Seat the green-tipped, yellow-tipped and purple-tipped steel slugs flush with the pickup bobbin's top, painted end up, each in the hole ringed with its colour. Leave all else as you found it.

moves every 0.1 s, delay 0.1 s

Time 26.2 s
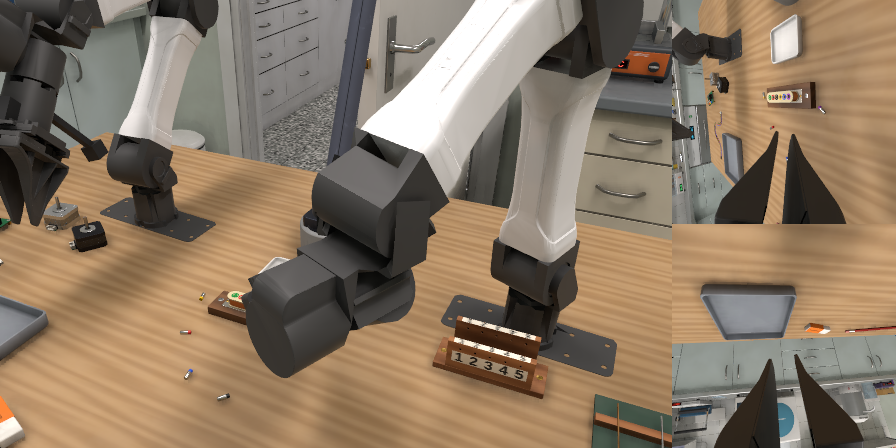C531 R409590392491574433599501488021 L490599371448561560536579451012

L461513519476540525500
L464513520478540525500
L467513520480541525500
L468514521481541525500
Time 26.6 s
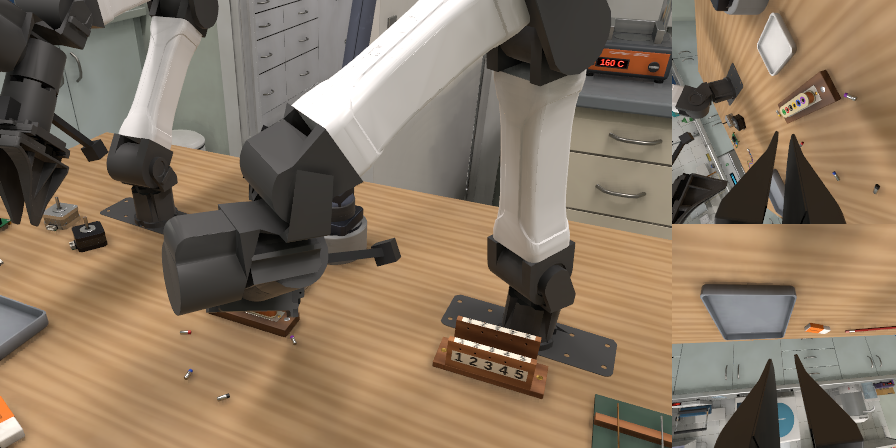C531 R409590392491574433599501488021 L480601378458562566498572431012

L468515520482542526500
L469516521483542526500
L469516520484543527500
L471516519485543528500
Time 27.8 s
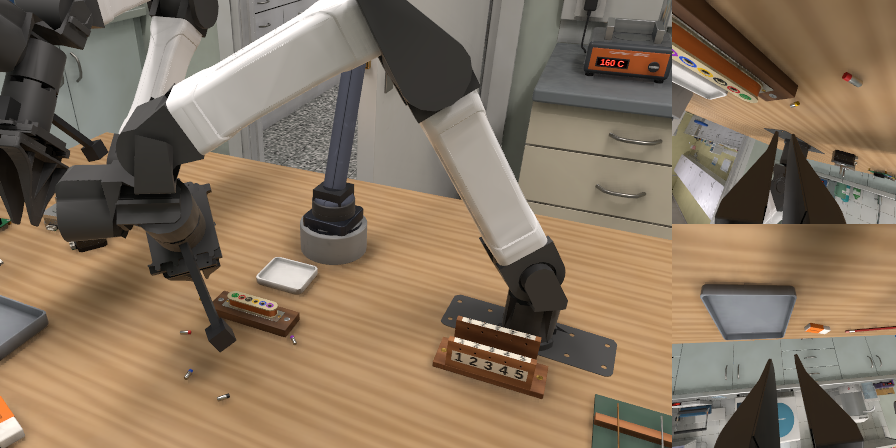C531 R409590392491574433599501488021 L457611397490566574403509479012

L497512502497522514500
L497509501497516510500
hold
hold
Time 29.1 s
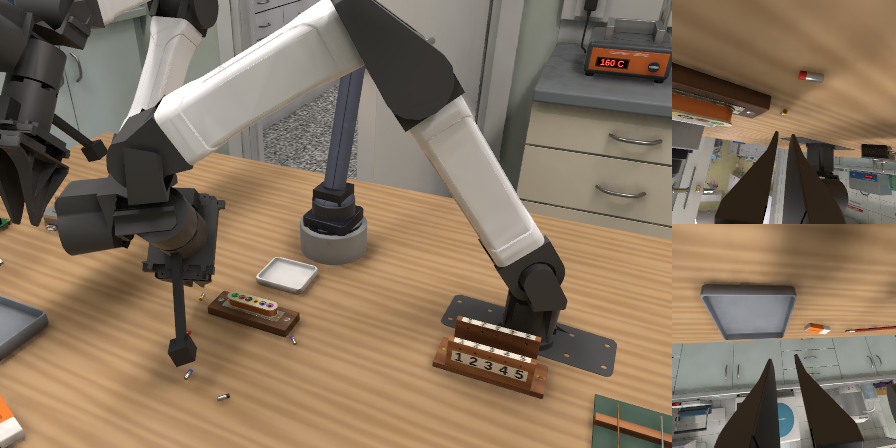C531 R409590392491574433599501488021 L455614397496566575400493500012

hold
hold
hold
hold
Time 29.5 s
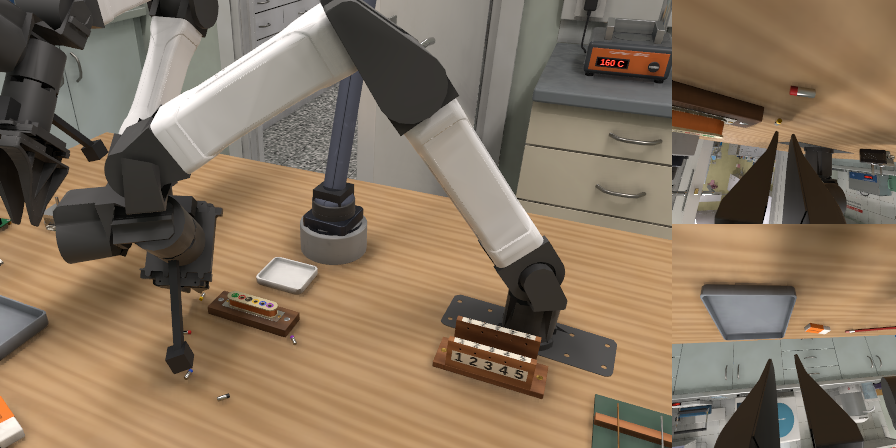C531 R409590392491574433599501488021 L454616397496566575400493500012

L505510505503500495500
L509514505503500492500
L511517505503500491500
L510517505503500491500
L508514505
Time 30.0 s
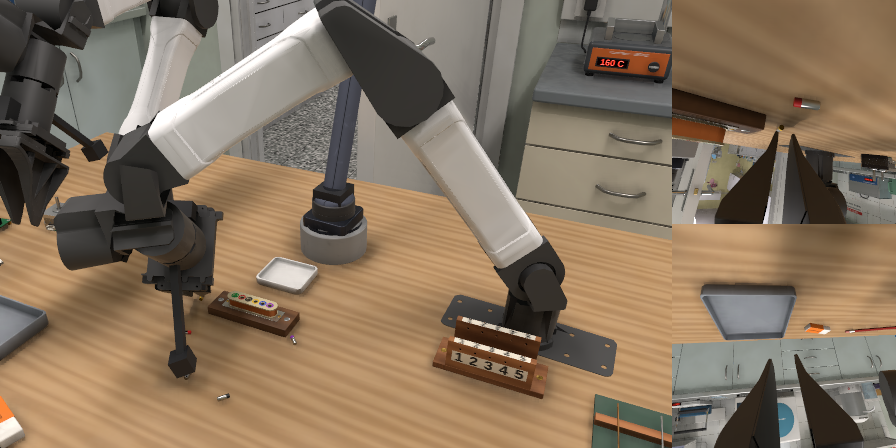C531 R409590392491574433599501488021 L456618398498566575400496500012

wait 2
L503495504503500499500
L501484504503500502500
L500482504503500503500
R498501499 L501483505503500502500
L503492505503500500500
L505502504503500497500
L505506504503500496500
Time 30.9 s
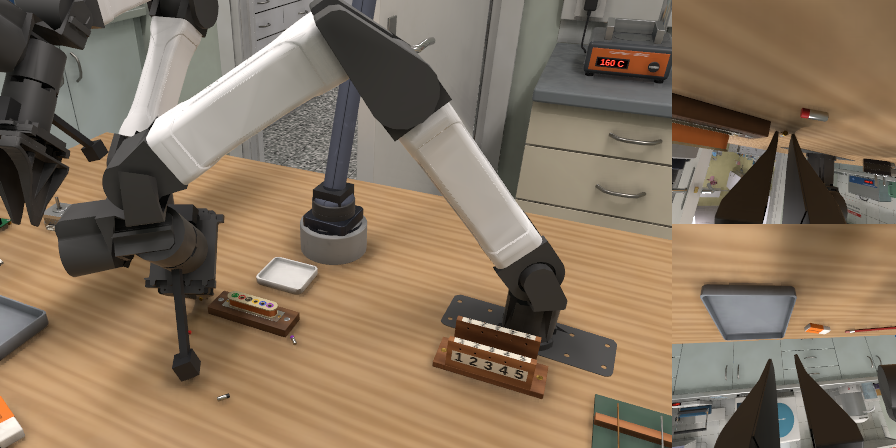C531 R409590392491574433599501488021 L456619398499566575400498500012

L505508504
L505509505503500496500
L505510505503500495500
hold
L505510504
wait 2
L503506502501500497494
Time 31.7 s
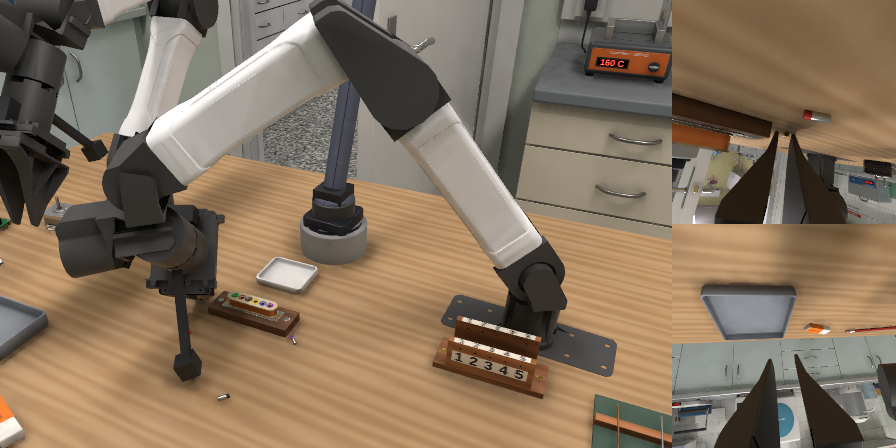C531 R409590392491574433599501488021 L457619398499566576400499500012

L502503500500500499500
L502502499499500499500
L502503499
hold
L502504499
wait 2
L501495499498496495500
L500487498498491491500
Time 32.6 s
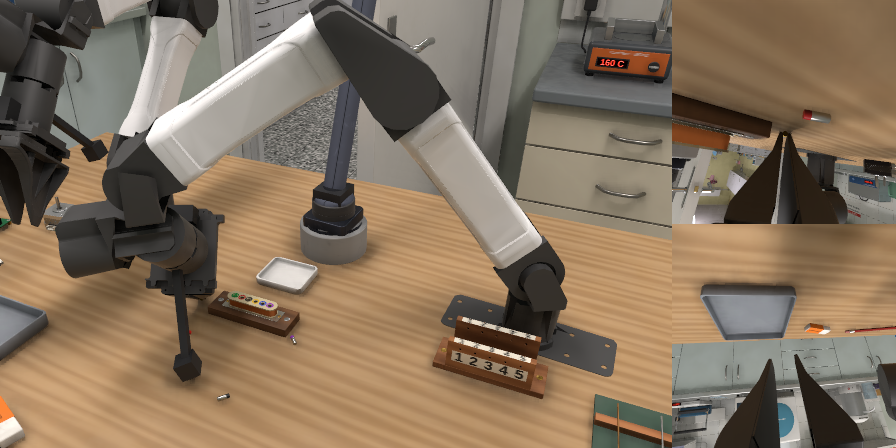C531 R409590392491574433599501488021 L456619398499566576400499500004

L500480494497482484500
L500474490497473477500
L502477489497467471500
L506481489497463465500
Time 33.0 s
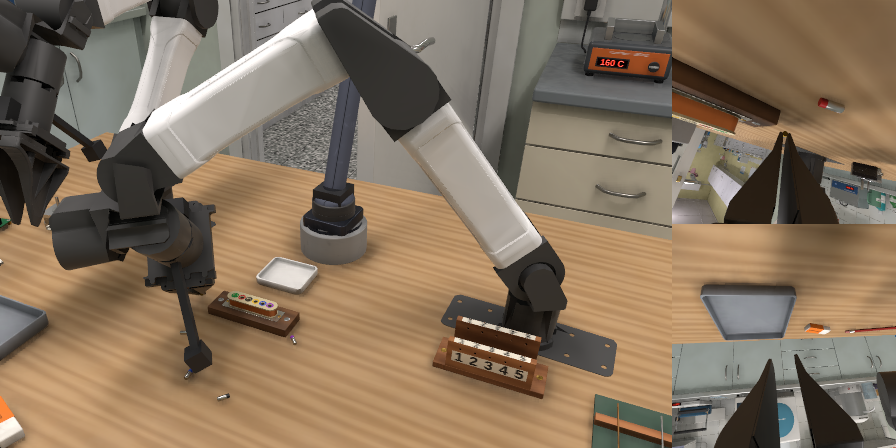C531 R409590392491574433599501488021 L456616397498566575401510488004

L508481489498461463500
L508479488498459463500
L508477488499458463500
L509478489499458463500
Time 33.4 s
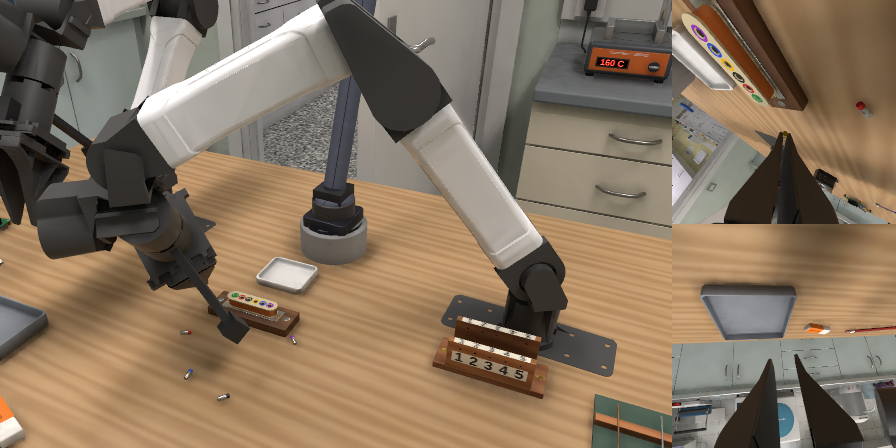C531 R409590392491574433599501488021 L458612395494568573417538459004

L510481490500458464500
L509484490500458465500
L510485490500458465500
L511485490500458466500
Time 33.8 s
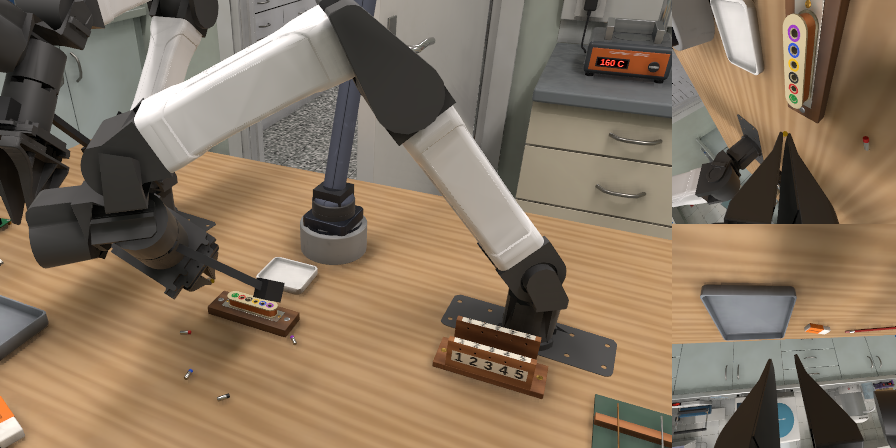C531 R409590392491574433599501488021 L461609393491569572452560436004

L512485490501458466500
L511485490501458466500
L510486490501458467500
L510487490502458467500
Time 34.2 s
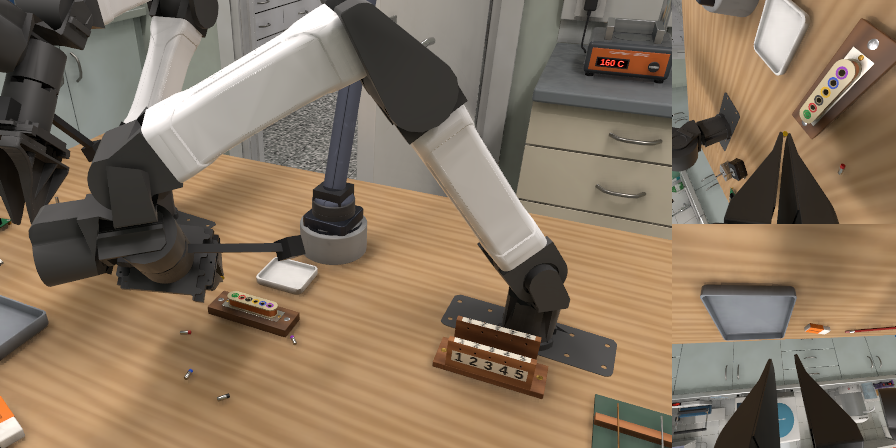C531 R409590392491574433599501488021 L464608391489571570497570429004

L510488490502457467500
L510489490502457467500
L509490490502457468500
L509491491503457469500
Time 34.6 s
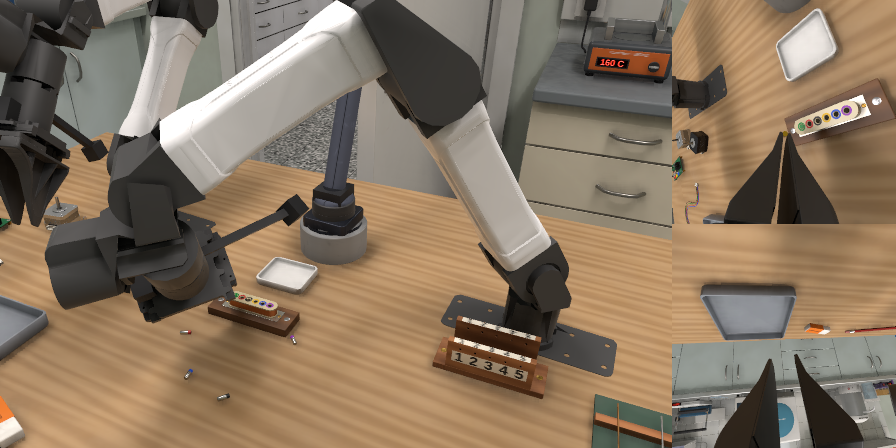C531 R409590392491574433599501488021 L468606388486572568542566438004

L509493491503457469500
L508494491503457469500
L507496491503457469500
L506498491504457470500
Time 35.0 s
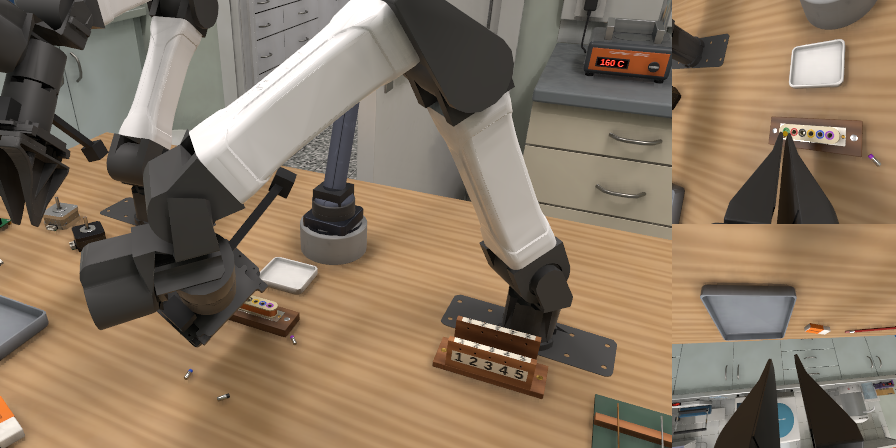C531 R409590392491574433599501488021 L472605387483573566578551463004

L506500492504458471500
L505502492504459473500
L502503493503464476500
L500503493502468480500
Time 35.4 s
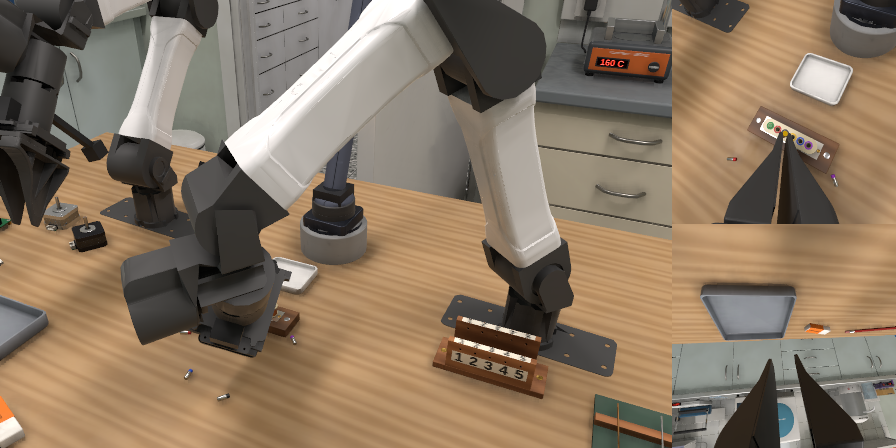C531 R409590392491574433599501488021 L475606386481575564596528496004

L498503494501475485500
L497502494500481489500
L497501494499486493500
hold
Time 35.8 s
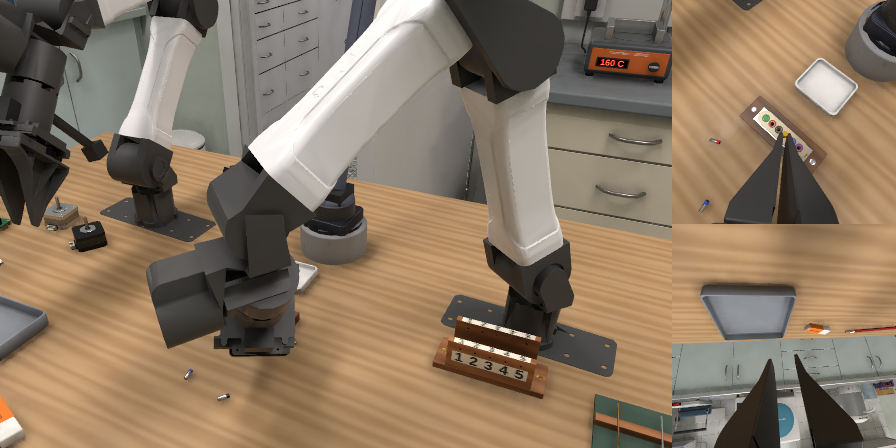C531 R409590392491574433599501488021 L476607385480576562598512517004

hold
hold
hold
hold
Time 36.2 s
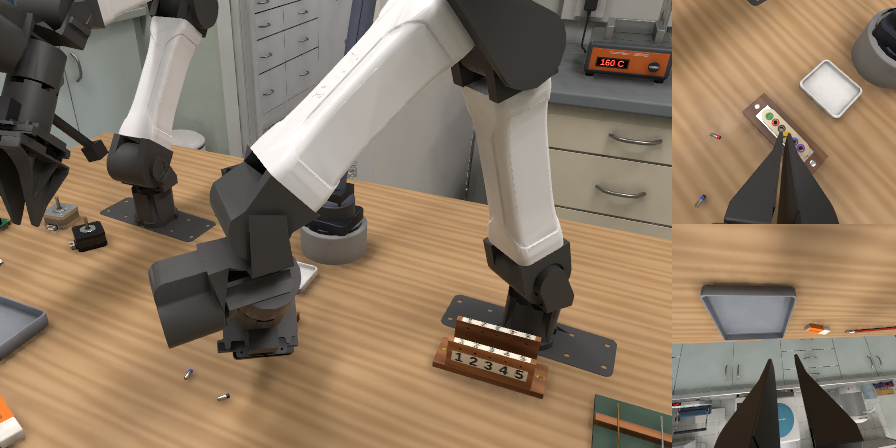C531 R409590392491574433599501488021 L475607385479576561597509522004

L503506502504498496500
L506513506508499492500
L506514507510499491500
hold
hold
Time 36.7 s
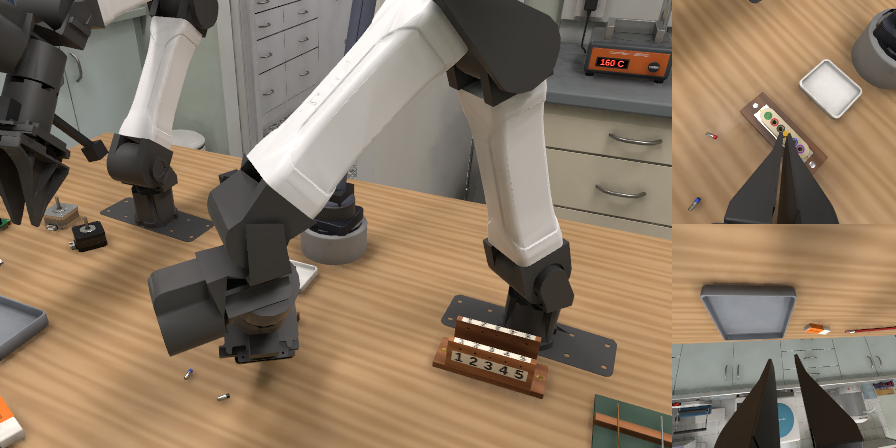C531 R409590392491574433599501488021 L476610386482575564597505522004

hold
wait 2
L498498502503499501500
L496497501503499503500
hold
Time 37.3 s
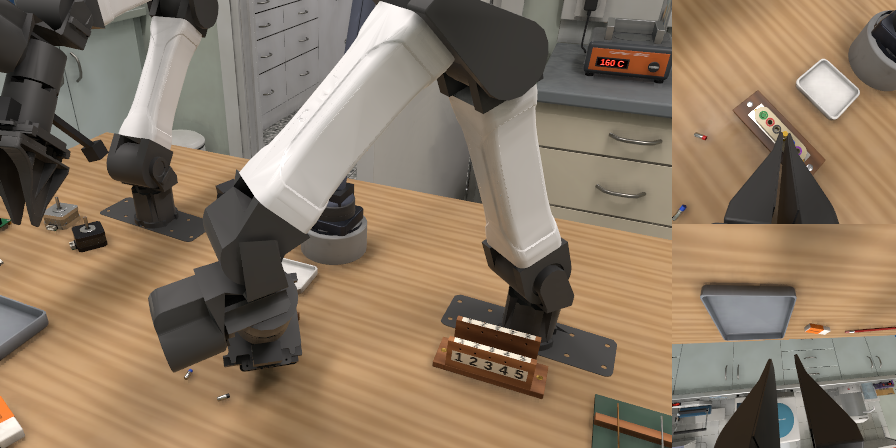C531 R409590392491574433599501488021 L476611386484574566597502522004

L496497501
hold
hold
L499501499500500500500
L501503497498500499500
L501504497497500499500
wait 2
L501503497
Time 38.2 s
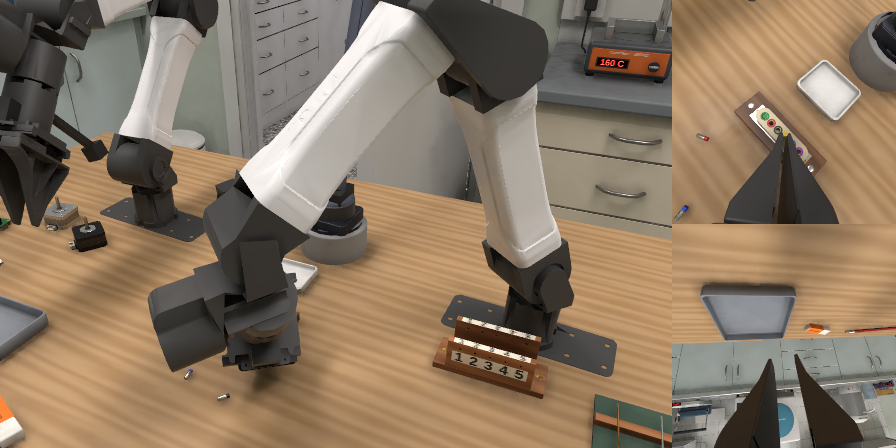C531 R409590392491574433599501488021 L476611386483574566597502522004

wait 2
L501506499499500498500
L502509500500500497500
L502511500501500496500
L503513500501500495500
L504517499500500495500
L505518497498501495500
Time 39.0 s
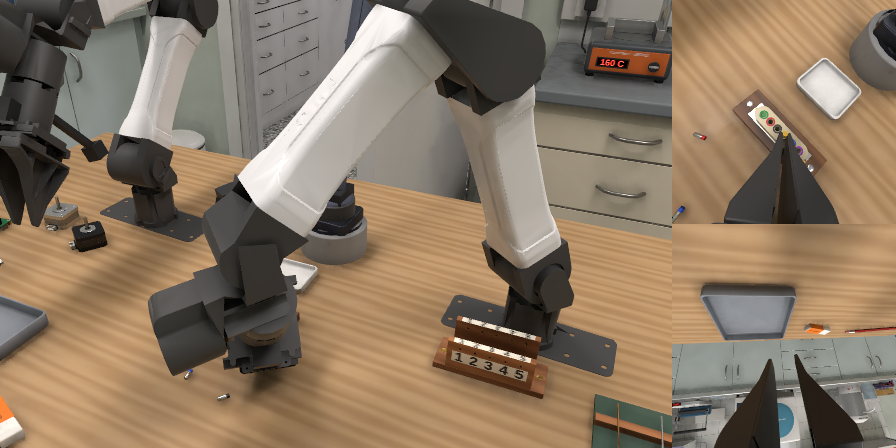C531 R409590392491574433599501488021 L476612386484573566597501522004

L504516496497501496500
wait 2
L502507498498500498500
L500500500500500500526
L500498500
hold
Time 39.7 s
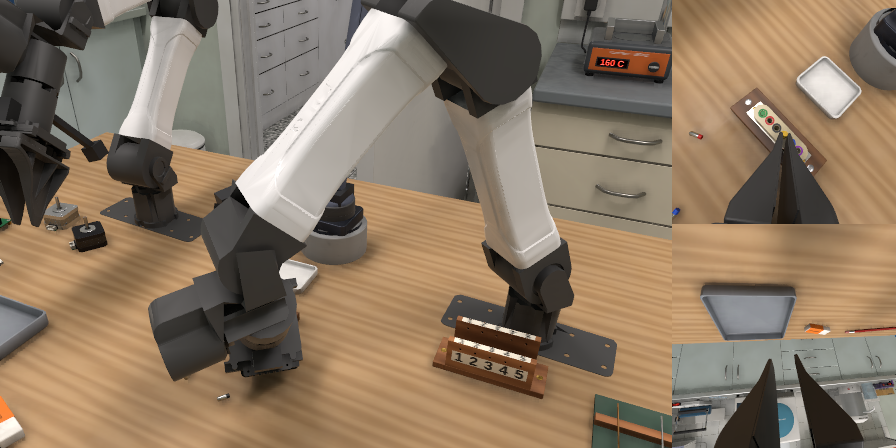C531 R409590392491574433599501488021 L476613386485573566597500522006

hold
L500498500
L499492500500500501500
L497486500499501502500
L497482500
L497479500498501502500
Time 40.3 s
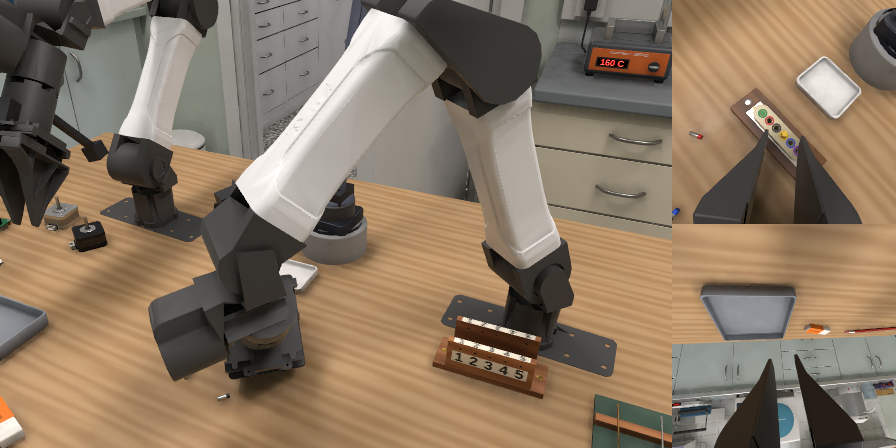C531 R409590392491574433599501488021 L476613387485573566597499522030

L497478499493501500500
L497479500486502497500
L497482501476503494500
L497485501467504492500
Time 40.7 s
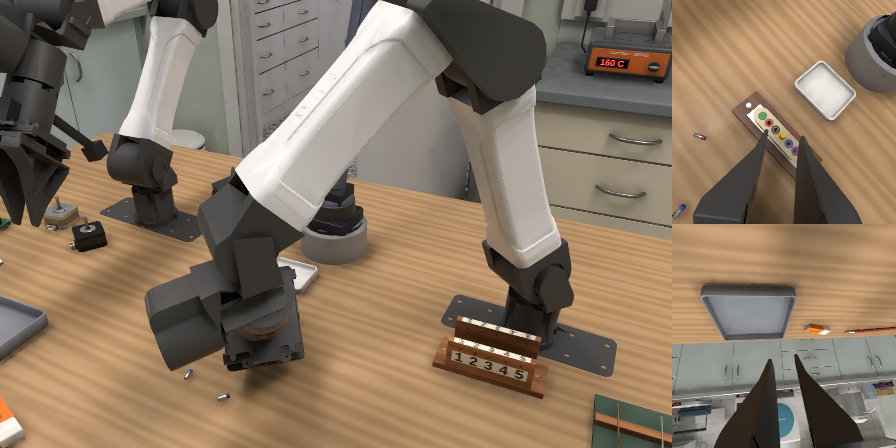C531 R409590392491574433599501488021 L476609387486575565598499522030

L497488500460502492500
L498492497456499493500
L500498493455496496500
L501503490457493499485
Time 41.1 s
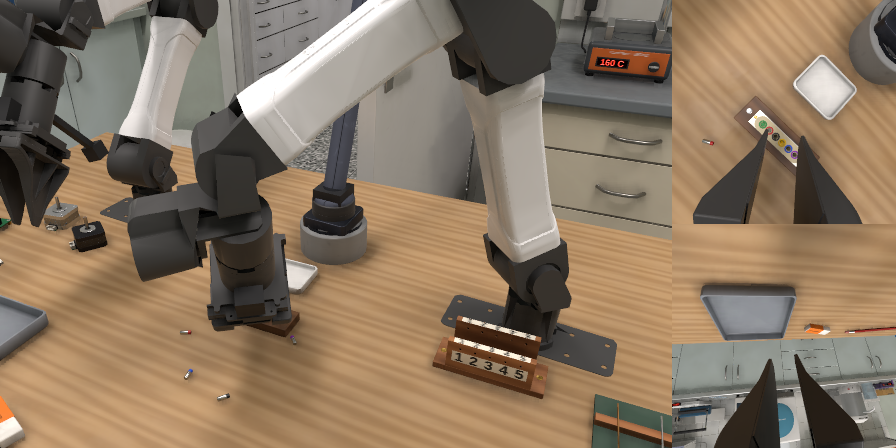C531 R409590392491574433599501488021 L475606390494590543599499515030

L501505487463492501500
L500504486471492503472
L500504486
L500503488487494502500
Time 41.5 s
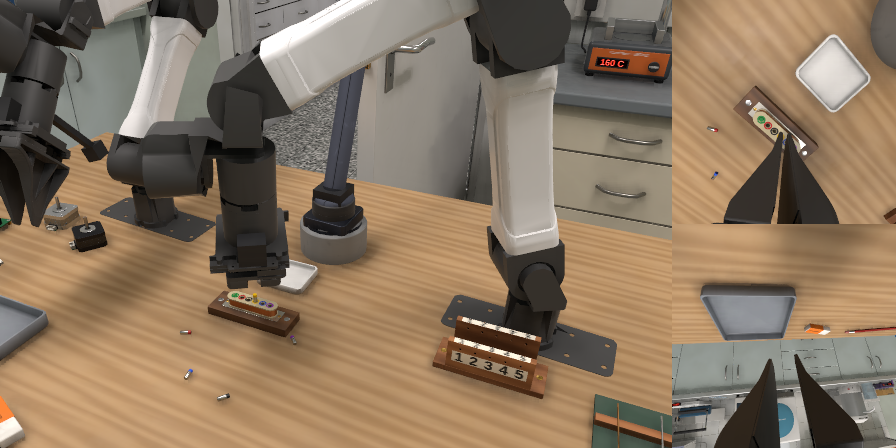C531 R409590392491574433599501488021 L475606391494599512599504516000

L498501490
hold
hold
hold
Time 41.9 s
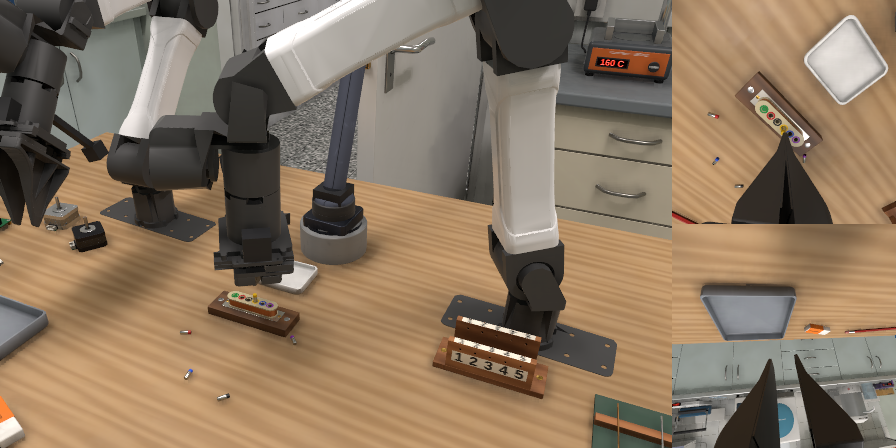C531 R409590392491574433599501488021 L475608388494600502598505519000

L500507497497499499500
L500515496497500497500
L500518496497500496500
L501520496497500495500
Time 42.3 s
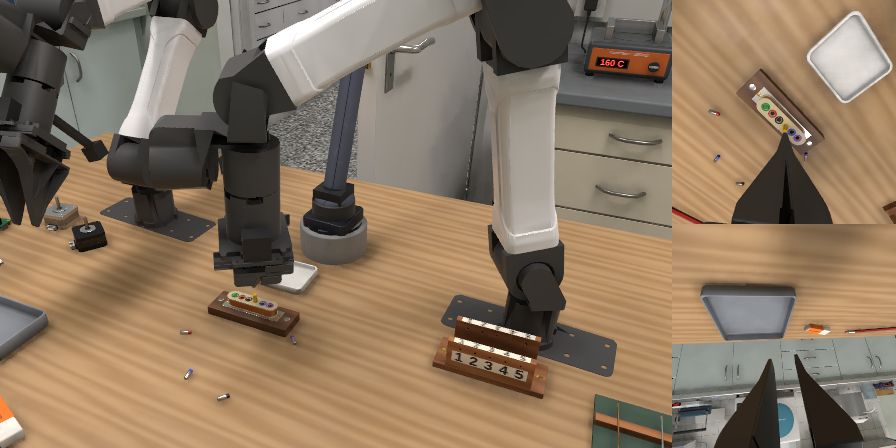C531 R409590392491574433599501488021 L475608387493600501598507520000

L502521497499500495500
L503519498
L504517499500500498500
L505518499
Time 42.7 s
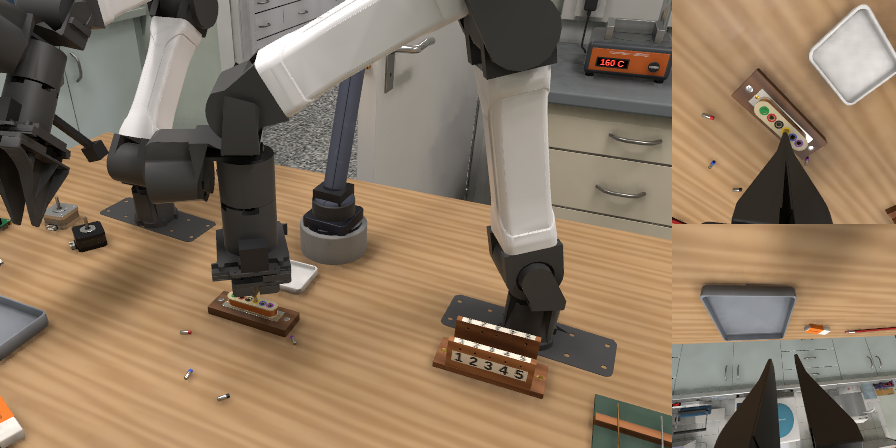C531 R409590392491574433599501488021 L475611387497600500598503520000

L506520499
L506523499
L507525499
L508527498
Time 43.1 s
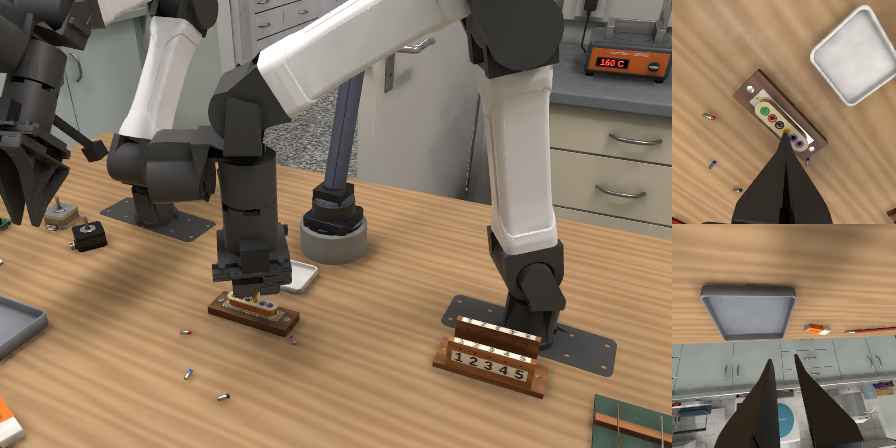C531 R409591392491574433599501488021 L475612387496600501598504520000

L508530498
L509532498
L510534498
L511536497
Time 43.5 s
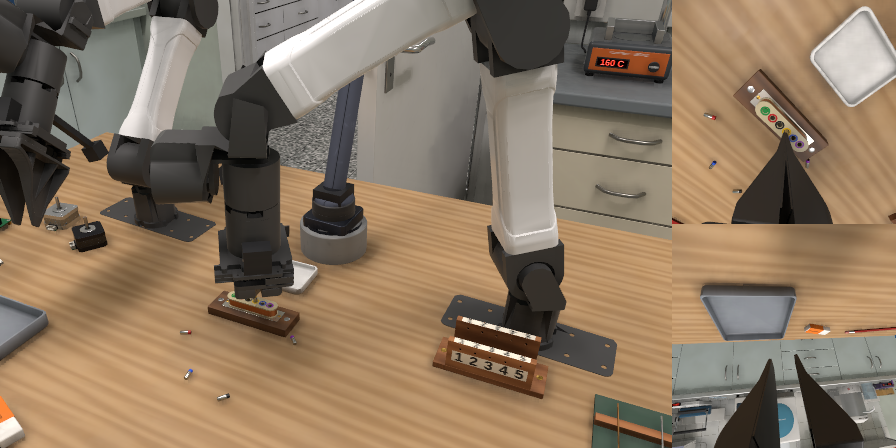C531 R409591392491574433599501488021 L475612387494600501598505520000

L513539497
L514541496
hold
hold
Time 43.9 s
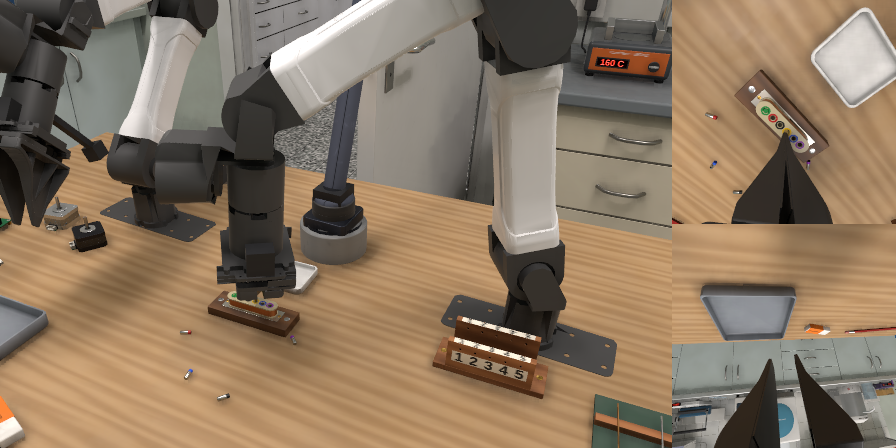C531 R409591392491574433599501488021 L475612387492600502598508520000

hold
L521541494495501488500
L528541492494501484500
L535541489493501481500
L541541487492501479500
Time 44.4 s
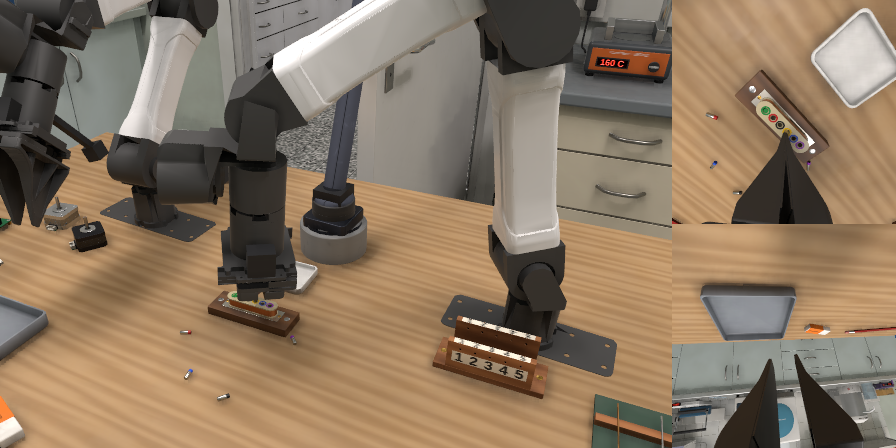C531 R409591392491574433599501488021 L475612387491600503598508520000

L541540487492501479500
L540535488
L538535489
L537536490493501482500
L536538491
L536539491494501483500
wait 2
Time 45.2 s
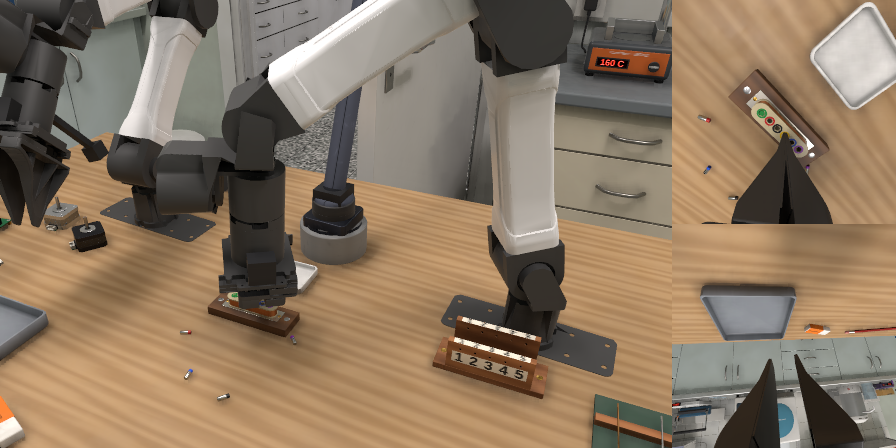C531 R409591392491574433599502488021 L476614387493600503598506520000

L536539491
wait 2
R508499497501498500500 L525513491496503493500
R520500494503496498500 L518489489498506503500
R540508489505493496500 L525477477496510510500
R557515484505491495500 L535468462493514514521
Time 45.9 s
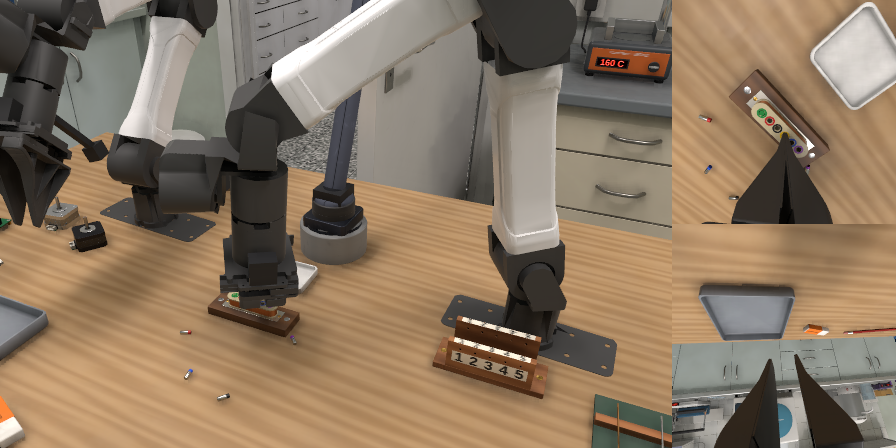C531 R410591392492574433599502490021 L476614386491600502598508520000

R569513479504491496500 L541462451491516517500
R575507474501492496500 L547465447489519517500
R576507472500495497500 L554476448487520513500
R576508471499496497500 L561486450485522508500
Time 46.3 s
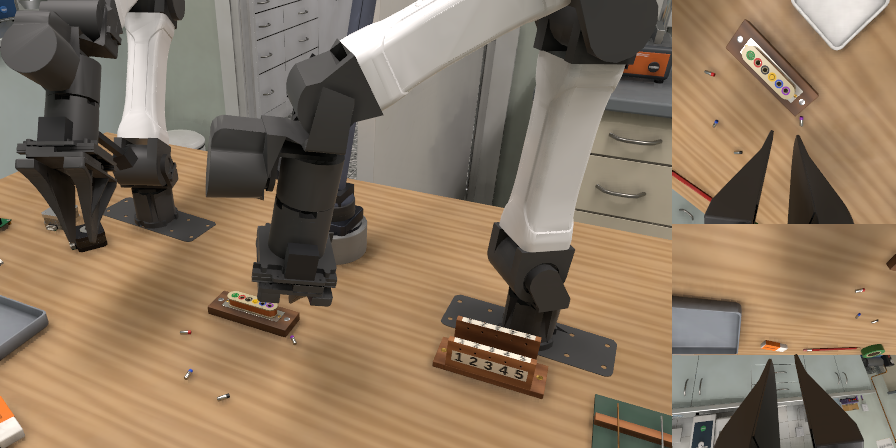C531 R430595388506579438600497507021 L486604374477597498597523512021

R576508469498497497500 L563489450483522506500
R578509467497497497500 L561489450481523505500
R580511467497497497500 L558488447478523504500
R582513468497496497500 L556488446475523503500
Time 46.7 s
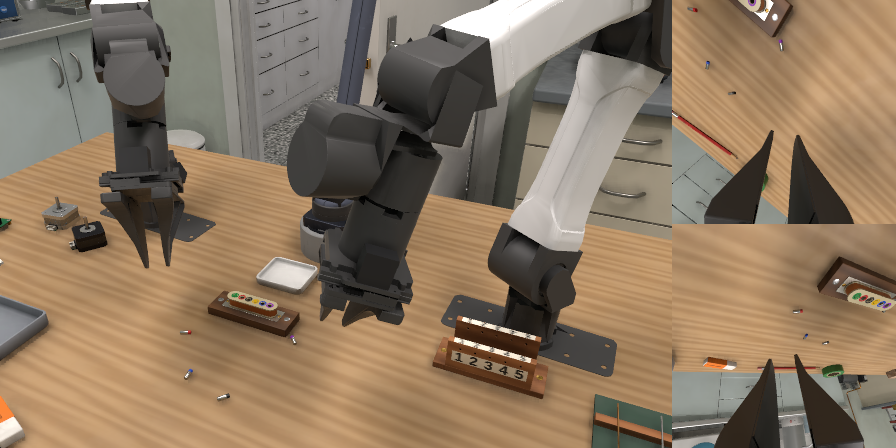C531 R452601384514582444598496518021 L501599357467593485594533498021

R583515469497495497500 L556490445473523500500
R581516471497493497500 L556490445471523497500
R575516475498491497500 L554490445470523494500
R566515480498488498500 L552490445468522491500
